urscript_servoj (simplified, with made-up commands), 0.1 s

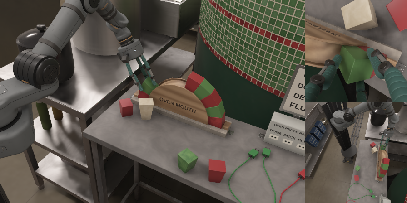R joints -19 -20 52 86 -56 58 -45, 636 209 106, 32 -38 -87, -95 -19 -27, 59. Torso joints 936. Base. Camera 243 -755 819, 32 72 -62, 92 -38 3
servoj([-0.3357, -0.3458, 0.9001, 1.5027, -0.9834, 1.0158, -0.7904])
rq_move(137)
set_torso([0.936])
set_base([0.000, 0.000, 0.0000])

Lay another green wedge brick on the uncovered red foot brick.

servoj([-0.3356, -0.3473, 0.8977, 1.5061, -0.9834, 1.0147, -0.7876])
rq_move(108)
set_base([0.000, 0.000, -0.0001])
